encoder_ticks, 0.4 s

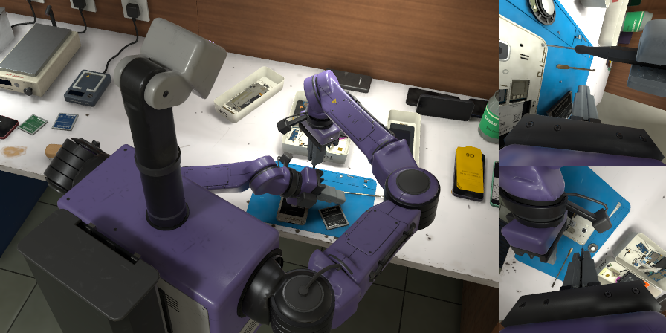R joints 93 15 84 78 61 104 -124, 536 -7 99, 0 0 -100, 42 91 0, 7. L joints 27 21 124 106 8 50 87, 512 -93 33, 57 -67 -47, 23 -42 88, 0. Torso joints 613. Base. Camera -346 -445 1165, 54 39 -75, 58 -81 0
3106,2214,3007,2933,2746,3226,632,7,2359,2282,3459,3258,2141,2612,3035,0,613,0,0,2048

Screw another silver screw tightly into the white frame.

3078,2217,3030,2934,2710,3240,768,0,2357,2282,3459,3254,2142,2607,3035,0,615,0,0,2048
